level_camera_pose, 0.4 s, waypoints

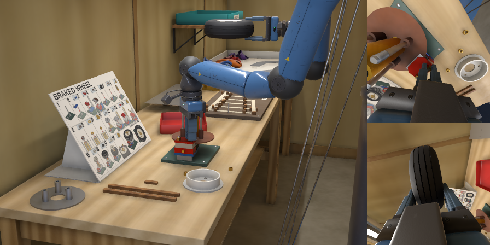R 264 154 1937, -99 0 16, 0 100 0, 68. L 21 459 1441, 0 100 0, 30 0 -95, 12. Camera 556, 0 28 96, 100 1 0
R566538734401500516500600500068 L505615610500600500530500405012

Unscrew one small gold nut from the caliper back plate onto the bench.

R566538734401498516498600501058 L505615610500600500592500462000
